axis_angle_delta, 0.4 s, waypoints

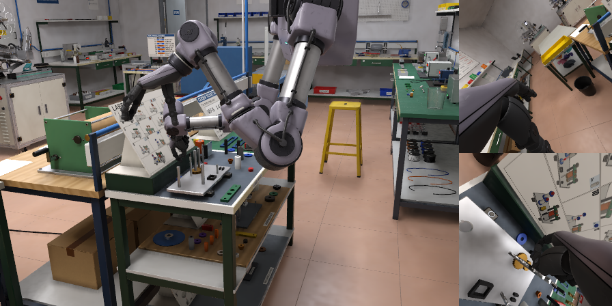R 398 -343 918, -65 -27 -71, 71 -56 -43, 0, tips 33 78 94, 26 110 121, 5 40 64, -11 37 58, -27 37 55. L 438 230 1196, 13 16 -98, -99 11 -12, 96, tips 15 12 123, 26 -105 124, 5 -106 125, -16 -106 122, -40 -102 103. Base. Camera 248 1257 1424, 0 -95 -30, -100 1 -2

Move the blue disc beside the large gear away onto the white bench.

right position: 0.0 0.0 -1.5; rotation: 0.06 -0.27 -0.96 0.2; thumb: 0.0 0.0 0.0; index: 0.0 0.0 0.0; middle: 0.0 0.0 0.1; ring: 0.0 0.0 0.0; little: 0.0 0.0 0.0
left position: 0.0 0.0 0.0
